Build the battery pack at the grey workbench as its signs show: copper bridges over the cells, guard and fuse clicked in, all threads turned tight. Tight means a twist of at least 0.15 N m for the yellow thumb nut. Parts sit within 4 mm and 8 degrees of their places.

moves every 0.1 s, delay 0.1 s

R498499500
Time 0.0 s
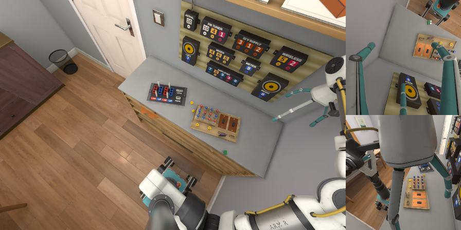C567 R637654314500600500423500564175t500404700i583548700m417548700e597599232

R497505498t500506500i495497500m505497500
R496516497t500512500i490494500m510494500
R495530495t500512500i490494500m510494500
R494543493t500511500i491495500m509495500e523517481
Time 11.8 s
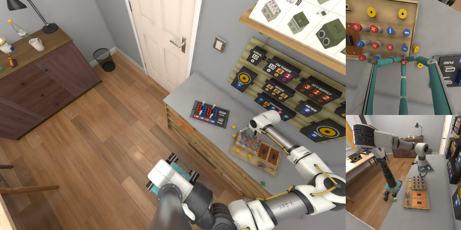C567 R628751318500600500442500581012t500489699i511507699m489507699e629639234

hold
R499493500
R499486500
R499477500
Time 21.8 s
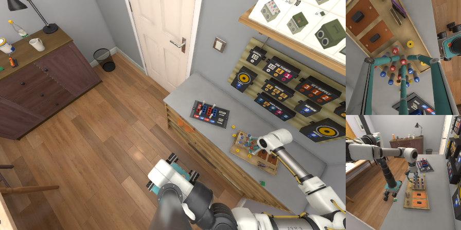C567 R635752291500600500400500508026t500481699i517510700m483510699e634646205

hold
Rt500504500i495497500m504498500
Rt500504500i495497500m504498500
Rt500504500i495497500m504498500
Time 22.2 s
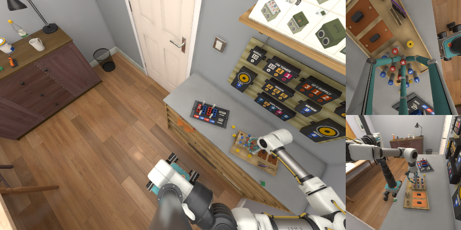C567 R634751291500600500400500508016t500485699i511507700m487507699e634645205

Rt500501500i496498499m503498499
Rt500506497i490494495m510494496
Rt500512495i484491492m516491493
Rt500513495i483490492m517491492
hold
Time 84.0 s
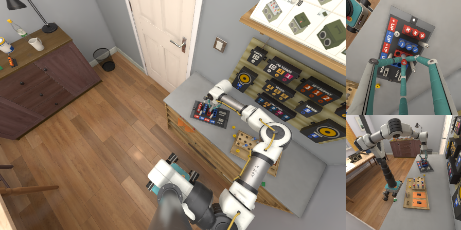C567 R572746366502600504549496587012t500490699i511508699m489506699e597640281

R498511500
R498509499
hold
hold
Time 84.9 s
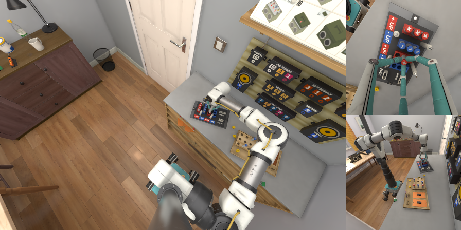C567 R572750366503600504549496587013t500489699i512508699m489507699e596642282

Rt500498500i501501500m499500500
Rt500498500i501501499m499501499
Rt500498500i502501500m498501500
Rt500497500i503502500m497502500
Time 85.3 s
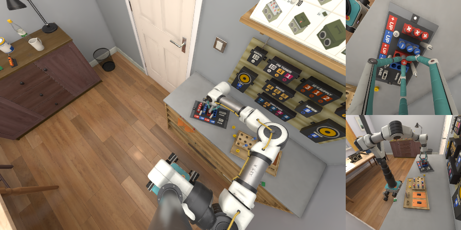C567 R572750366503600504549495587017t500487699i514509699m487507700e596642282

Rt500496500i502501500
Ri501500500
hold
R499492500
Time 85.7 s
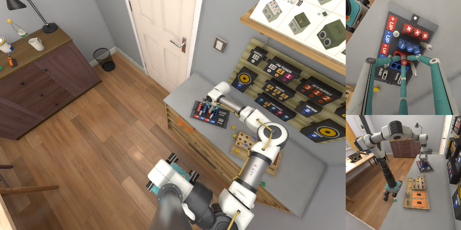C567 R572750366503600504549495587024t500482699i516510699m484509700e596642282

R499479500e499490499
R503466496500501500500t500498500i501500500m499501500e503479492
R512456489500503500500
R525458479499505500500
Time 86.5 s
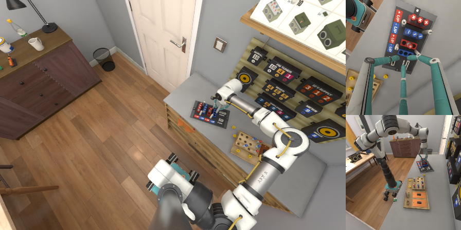C567 R585734356502600503555496583027t500480699i517510699m483510700e608630267

R559501453499509501500e535496452
R559502453499509501500e533500453
R559501453499509500500e530500452
R559501454499509500500e527502453
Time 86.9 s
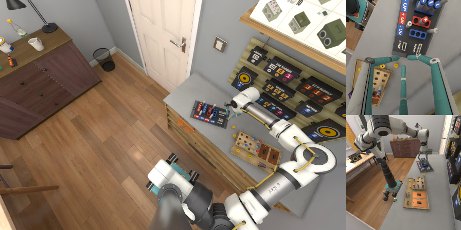C567 R604735341501600502563497578027t500480699i517510699m483510700e618629252

R558502453499509500500e524502453
R558502453499509500500e522505455
R559502453499509500500e520506455
R559501454499508500500e520513453
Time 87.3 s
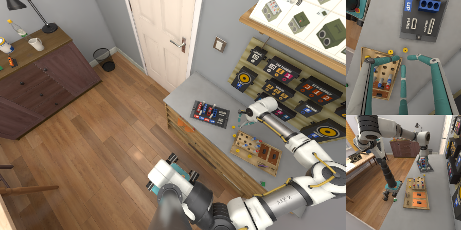C567 R620736329501600502569498572027t500480699i517510699m483510700e624629241

R559502454499508500500e520521452
R558504454499508500500e517521456
R556507455499509501500e513518461
R548512461499508500500
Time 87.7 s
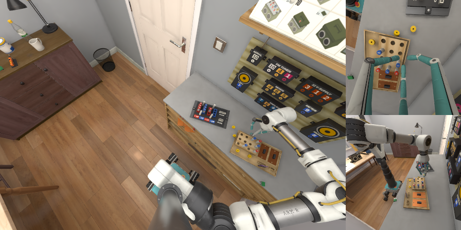C567 R639737314501600501575499566027t500480699i517510699m483510700e630634226

R536518471499507500500
R522518481
R511513490
hold
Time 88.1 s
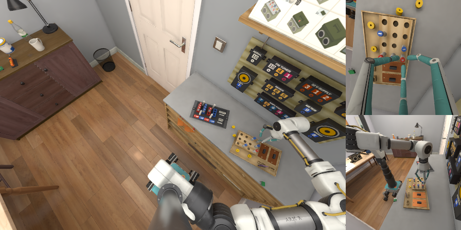C567 R652742304500600500581500559027t500480699i517510699m483510700e632639219

hold
R499499500
hold
hold
R498507501e502511501
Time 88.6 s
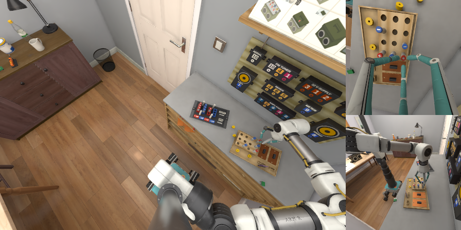C567 R653744303500600500581500559027t500480699i517510699m483510700e632639218

R498515501e503517502
R498520500e504522501
R499519500e503518503
R499513499e502512502
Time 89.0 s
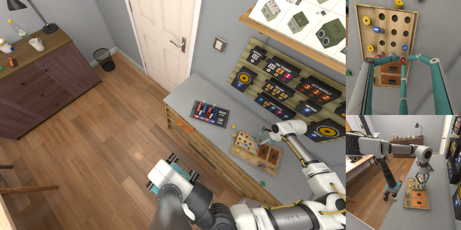C567 R653749303500600500581500559027t500480699i517510699m483510700e633644219

hold
hold
Rt500502500i498499500m503498500
Rt500504500i496498500m505497500
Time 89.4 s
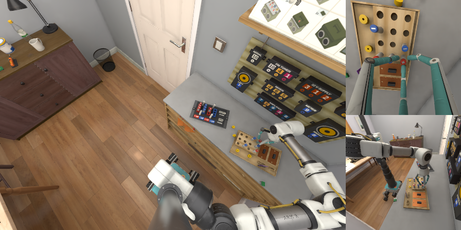C567 R653751303500600500581500559026t500480699i517510699m483510700e633645219

Rt500504500i496498500m505497500
Rt500504500i496498500m505497500
Rt500504500i496497500m505497500
Rt500504500i496497500m505497500
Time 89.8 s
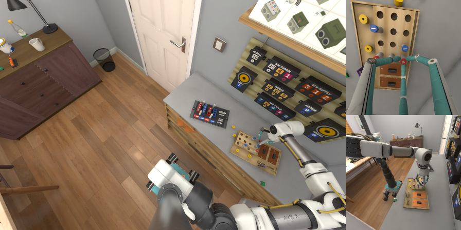C567 R653751303500600500581500559015t500486700i512507700m489507700e633646219

Rt500503499i495497498m505497498
Rt500508497i489494495m511493494
Rt500513495i483490492m518489491
Rt500513495
hold
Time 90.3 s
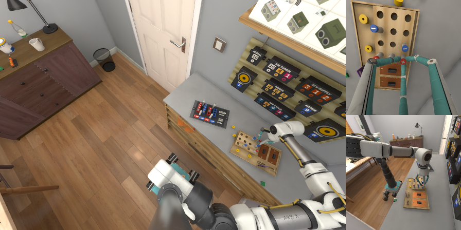C567 R653751303500600500581500559012t500487699i511506699m491506699e633646219

hold
R498493500
R498486500
R498476500
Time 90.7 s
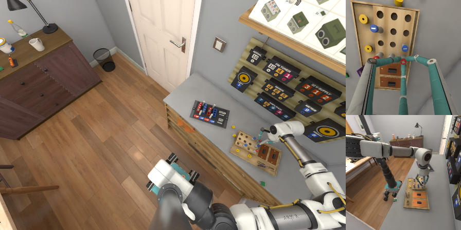C567 R653751303500600500581500559012t500487699i511506699m491506699e633645218

R498468500
R498455500500501500500e498484494
R496445502e496477496
R484445512500503500500
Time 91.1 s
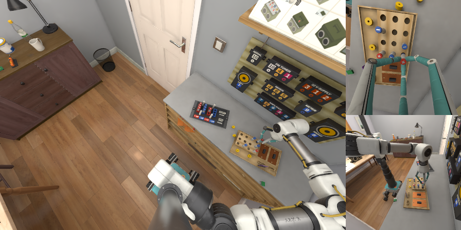C567 R653740303500600500581500559012t500487699i511506699m491506699e632640216

R469453525500505500500
R455468537499507500500
R447481544499508500500e489485538
R443490547499508500500
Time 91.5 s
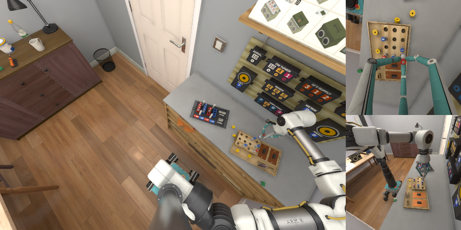C567 R646727309500600500583500555012t500487699i511506699m491506699e631635220

R441493548500508500500
R441495548501508500500
R441496548501509500500e482496548
R441497548501509500500e478494550
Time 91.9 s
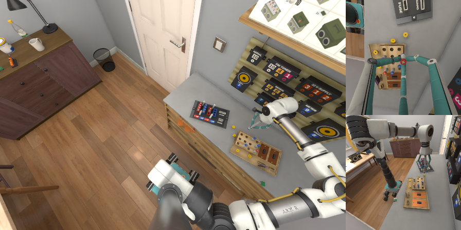C567 R627725326501600500589500547012t500487699i511506699m491506699e625631238

R441496548500508500500
R441496548500508500500
R441496548501508500500
R441496548501508500500e468501549
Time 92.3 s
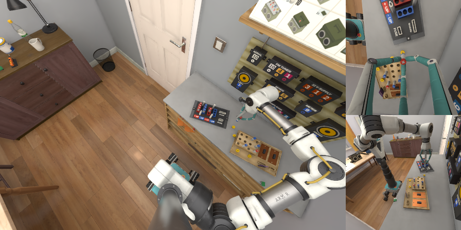C567 R609724341501600499592500538012t500487699i511506699m491506699e617629254

R442496549501508500500e463501551
R441496549501508500500
R441498548501508500500
R442503547501508500500
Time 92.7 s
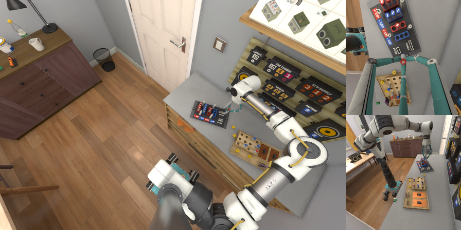C567 R594723355501600500595499531012t500487699i511506699m491506699e608629266

R445511545500508500500e453516546
R457527534500507500500
R472542522
R486547510501503499500
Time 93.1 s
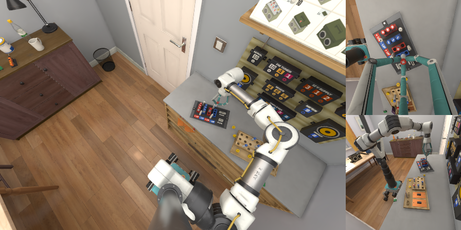C567 R576728369501600499598500522012t500487699i511506699m491506699e593636282

R495542503
R498528501
R498514500
hold
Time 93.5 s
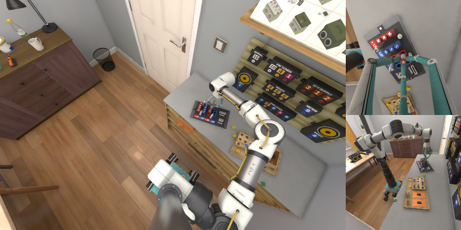C567 R574740371501600500598499520012t500487699i511506699m491506699e593642284

hold
hold
hold
R498503499499500500500
R498507499499500499500
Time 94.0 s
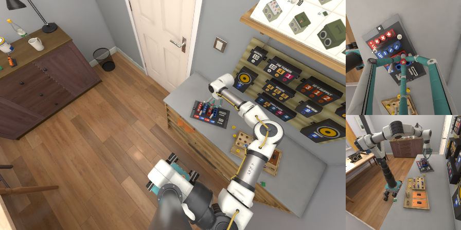C567 R574741371501600500598499520012t500487699i511506699m491506699e593642284

R498510499
R498510500
R498511500
R498512500e495507505
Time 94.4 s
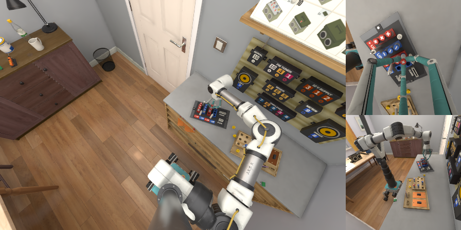C567 R574745371502600499598498520012t500487699i511506699m491506699e592645285

R498512500
R498511500i483491493m516489493
R499508499
R499505499
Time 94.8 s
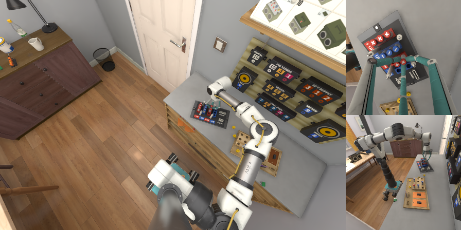C567 R574749371502600499598498520012t500487699i511507699m490505699e591646286

hold
Ri485489493
hold
Rt500508497i490492495m512494495
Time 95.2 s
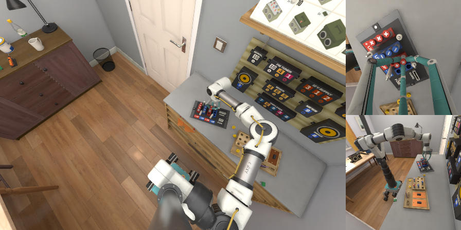C567 R574750371502600499598498520012t500487699i510507699m490505699e591646286

Ri490492496
hold
Rt500506498i492494497m509496497
R499499500t500502500i497498499m503498499
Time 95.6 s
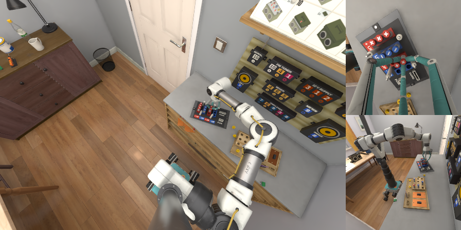C567 R574750371502600499598498520012t500486699i511507699m490505699e591646286

Rt500499500i500501500m499500500
Rt500499500i501501500m499500500
Rt500498500i502501500m499501500
Rt500498500m498501500
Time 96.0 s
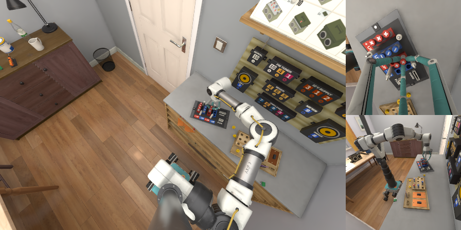C567 R574750371502600499598498520016t500484699i512508699m488506700e591647286

hold
Ri502501500m497502500
R499497499m497502500
R499486499
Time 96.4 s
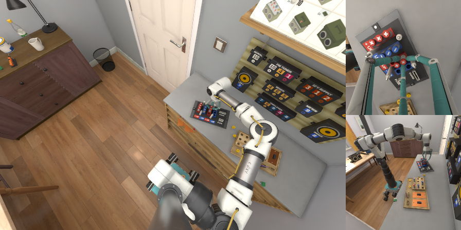C567 R574750371502600499598498520021t500483699i514509699m486508700e591647286

R500473498t500498500i502501500m498502499
R505460492500498500500i502501500
R512455483500496500500m499501500
R523463469499494500500e529472470
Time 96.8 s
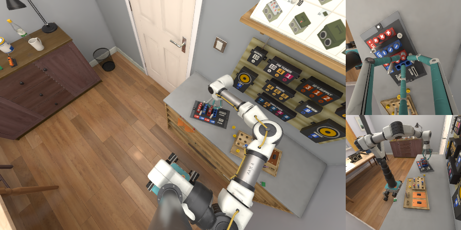C567 R576740369502600500598498522026t500481699i517510699m483510699e594641283

R534475457499492500500e538475461
R541488448499491500500e543481455
R544496444499491501500e545488450
R545500443499491501500e543492448
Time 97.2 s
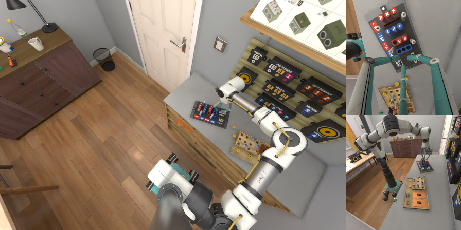C567 R588734355502600500595498530026t500481699i517510699m483510699e607633270

R545501443500491501500e541495446
R545501443500490500500e537495445
R544501442500490500500
R544501442499490500500
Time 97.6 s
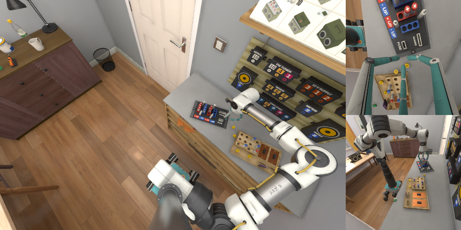C567 R602735337501600500592499540026t500481699i517510699m483510699e619631252

R544502443499491500500
R545501443499491500500e525504441
R545501443499491500500e521503441
R545501443500490500500e518505441
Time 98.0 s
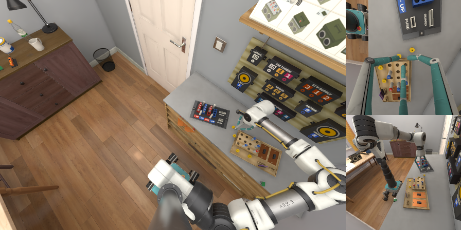C567 R616736319501600500587499549026t500481699i517510699m483510699e627632233

R545502443500490500500e516509439
R545502443500490501500e513511440
R544502443499491501500
R543505445499491500500e509523441
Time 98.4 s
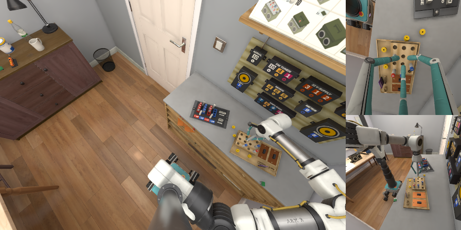C567 R631737302500600500581500558026t500481699i517510699m483510699e632634214

R539509448500491500500
R531516459500493500500
R522519470500494500500
R512515484
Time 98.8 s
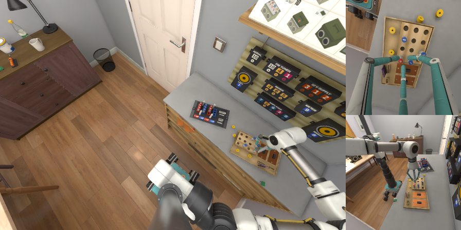C567 R641741288500600501576500565026t500481699i517510699m483510699e633641200

R505509493
hold
R499500499
hold
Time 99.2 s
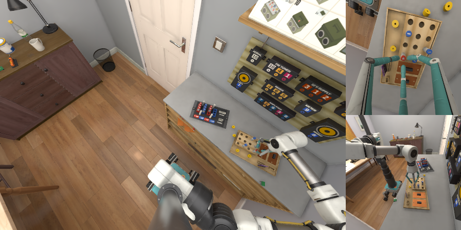C567 R643744286500600500575500566026t500481699i517510699m483510699e633643199

hold
R499507500
R499515500
R499521500
R498520500
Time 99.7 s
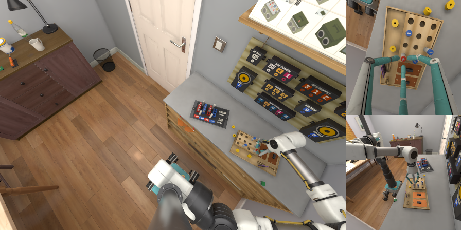C567 R643747286500600500575500566026t500481699i517510699m483510699e633644200

R498513500
hold
hold
Rt500501500i498498500m502499500
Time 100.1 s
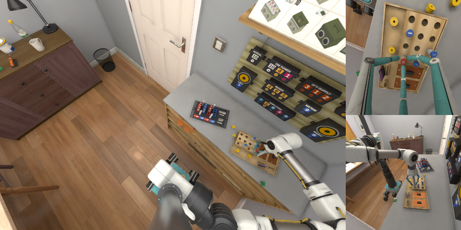C567 R643751286500600500575500566026t500481699i517510699m483510699e634646200

Rt500504500i496497500m504498500
Rm504498500
Rt500504500i496498500m504497500
R499499500t500504500i496498500m504497500
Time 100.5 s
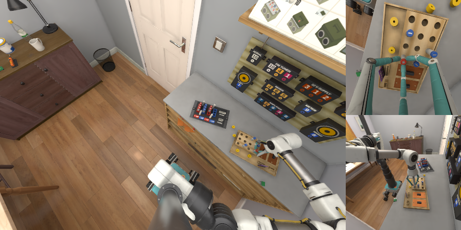C567 R643751286500600500575500566017t500485699i513507699m487507699e634646200

Ri496498500m504497500
Rt500501500i497498499m503498499
Rt500506498i491494496m510495496
Rt500512496i484491493m516491493
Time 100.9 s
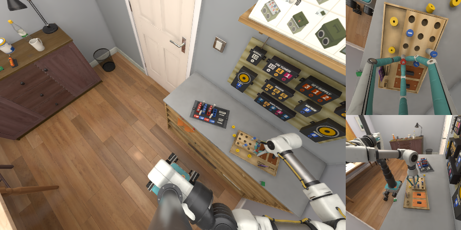C567 R643751286500600500575500566014t500486699i511506699m489506700e634646200

Rt500513495i483491493m517491493
hold
Rm516490493
hold
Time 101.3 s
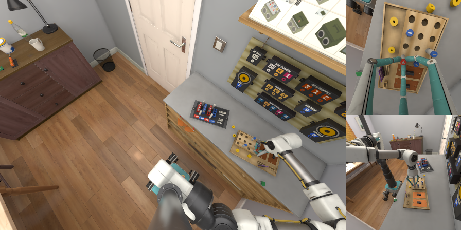C567 R643751286500600500575500566012t500488698i510506699m490507699e634646200

Rt500511496
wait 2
R498493500
R498486500
R498477500
R498468499e498489496
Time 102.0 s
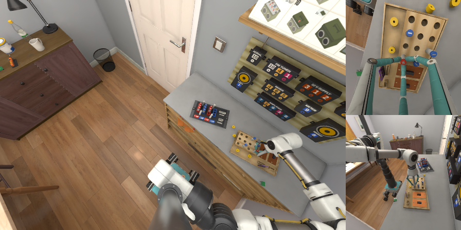C567 R643750286500600500575500566012t500487698i510506699m489506699e633646200

R498455500e497484494
R496444502499499500500e496480494
R485445514499497500500e496478506
R471454527499495499500e496477521
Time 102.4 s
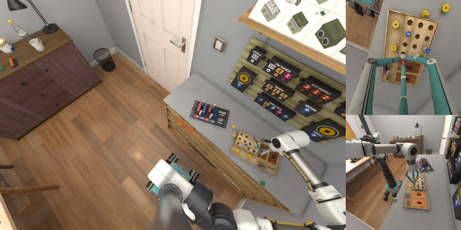C567 R643736287500600500575500567012t500487698i510506699m489506699e632640198

R458469541500493499500e497481536
R451481549500492499500e496483547
R447489552500491500500e495487552
R446494553500491500500e493491556
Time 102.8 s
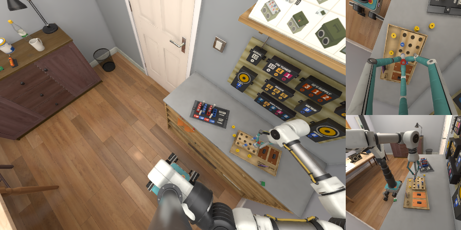C567 R631726299501600500570499572012t500487698i510506699m489506699e631633212

R445496553500491500500e490492558
R445496553500492500500e487493558
R445496553500492500500e484494558
R445496553501492500500e481495558
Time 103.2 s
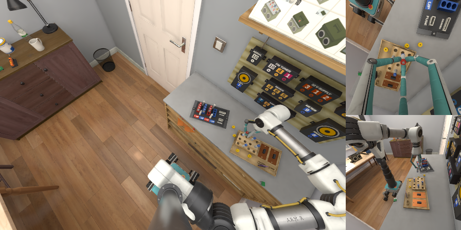C567 R614725315501600499562500578012t500487698i510506699m489506699e627630230

R445496553501491500500
R445496554501491500500
R445496553500491499500
R445496553500491499500e468503558
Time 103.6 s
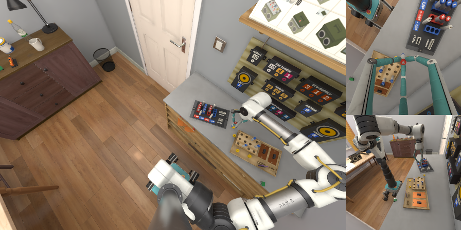C567 R600724330501600500556499583012t500487698i510506699m489506699e622629244

R445497553500491499500e465504556
R445497553501491500500e462504554
R446503553501492500500i484490493m516489492
R449510550501492500500
